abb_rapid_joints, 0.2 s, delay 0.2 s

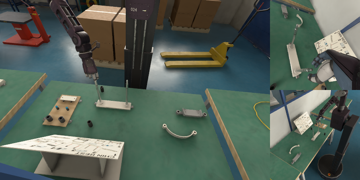R joints 99 47 -141 106 -115 26 -144, 444 -197 277, -21 -16 -97, 77 59 -26, 26, tips 12 20 105, 20 59 105, 5 58 106, -8 34 55, -18 33 50. Torso joints 877. Base. Camera 937 88 741, -68 -6 -73, -15 99 6
MoveAbsJ [98.7,47.3,-141.1,105.7,-114.9,26.1,-144.2], vmax, fine, tool0;
g_MoveTo 26.3;
Set_thumb [12.5,19.6,104.6];
Set_index [19.8,58.7,105.3];
Set_middle [5.1,58.5,105.5];
Set_ring [-8.3,33.6,55.3];
Set_little [-17.9,33.0,50.2];
Set_torso [877.4];
Set_base [0.0,0.0,0.0];

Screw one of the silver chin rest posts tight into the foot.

MoveAbsJ [86.5,48.3,-131.7,100.3,-119.6,27.4,-145.9], vmax, fine, tool0;
g_MoveTo 26.5;
Set_thumb [12.4,19.6,104.6];
Set_index [19.8,58.9,105.3];
Set_ring [-8.3,33.5,55.4];
Set_little [-17.7,33.1,50.3];
Set_torso [878.4];
Set_base [0.0,-0.1,0.0];
